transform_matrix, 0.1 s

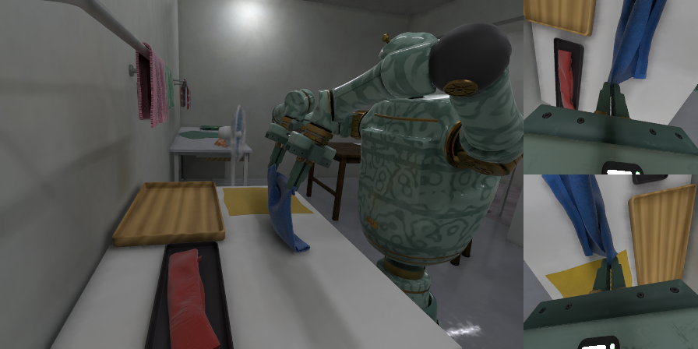R 460 -108 188, 35 5 -93, 93 1 36, 4. L 459 80 186, 35 -5 -94, -94 -1 -35, 5. Base. Camera 693 702 386, -23 -94 -26, -97 22 6
right matrix: -0.025 0.935 0.354 0.460 0.999 0.007 0.053 -0.108 0.047 0.355 -0.934 0.188; gripper: 0.004
left matrix: -0.011 -0.937 0.350 0.459 -0.999 -0.008 -0.051 0.080 0.051 -0.350 -0.935 0.186; gripper: 0.005
base: 0.000 0.000 0.000

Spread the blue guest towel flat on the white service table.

right matrix: -0.030 0.900 0.435 0.480 0.998 0.004 0.060 -0.107 0.052 0.436 -0.898 0.216; gripper: 0.006
left matrix: -0.015 -0.905 0.425 0.478 -0.998 -0.009 -0.055 0.080 0.054 -0.426 -0.903 0.214; gripper: 0.006
